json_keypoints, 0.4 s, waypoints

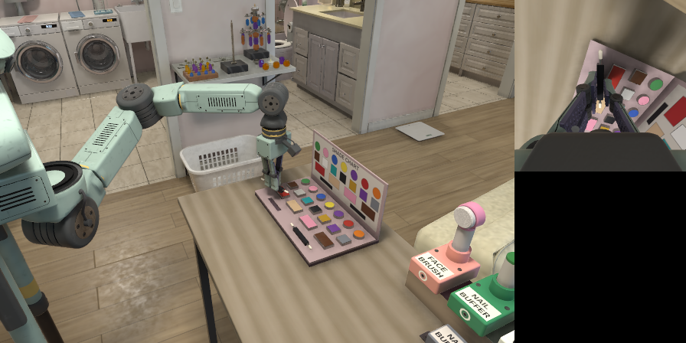R 756 -46 912, 0 0 -100, 99 15 0, 10. Base. Camera 202 -755 1492, 49 70 -52, 81 -59 -3
{"arm": {"points": [755.9, -46.0, 1031.5, 741.3, -48.0, 911.5, 771.1, -43.5, 911.6]}, "base": [0.0, 0.0, 0.000]}

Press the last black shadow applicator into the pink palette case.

{"arm": {"points": [739.3, -69.0, 1019.9, 728.8, -67.5, 899.9, 748.9, -70.3, 899.8]}, "base": [-0.2, 0.2, 0.000]}
